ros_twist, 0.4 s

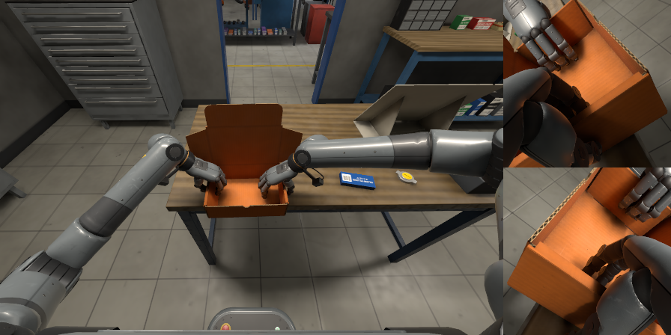R 508 -91 822, 1 -8 -100, 0 100 -8, 66, tips 17 6 123, 28 92 124, 6 86 124, -16 89 121. L 504 140 840, 0 2 -100, -7 100 2, 17, tips 17 -33 122, 25 -65 124, 6 -67 123, -14 -67 121. Base. Head 0 49. Camera 123 -1 1392, 66 0 -75, 0 -100 0

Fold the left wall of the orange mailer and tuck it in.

right_twist: {linear: {x: 0.000, y: 0.000, z: 0.000}, angular: {x: 0.00, y: 0.00, z: 0.00}}
right_gripper: {position: 0.065}
right_thumb: {thumb_x: 0.000, thumb_y: 0.000, thumb_z: 0.000}
right_index: {index_x: 0.000, index_y: -0.006, index_z: 0.000}
right_middle: {middle_x: 0.000, middle_y: 0.003, middle_z: 0.001}
right_ring: {ring_x: 0.000, ring_y: 0.000, ring_z: 0.000}
left_twist: {linear: {x: 0.000, y: 0.006, z: -0.001}, angular: {x: -0.10, y: 0.00, z: 0.02}}
left_gripper: {position: 0.000}
left_thumb: {thumb_x: 0.001, thumb_y: -0.008, thumb_z: -0.005}
left_index: {index_x: -0.002, index_y: 0.009, index_z: -0.003}
left_middle: {middle_x: 0.000, middle_y: 0.008, middle_z: -0.001}
left_ring: {ring_x: 0.000, ring_y: 0.006, ring_z: 0.000}
cmd_vel: {linear: {x: 0.000, y: 0.000}, angular: {z: 0.000}}
head: {pan: 0.00, tilt: 0.00}
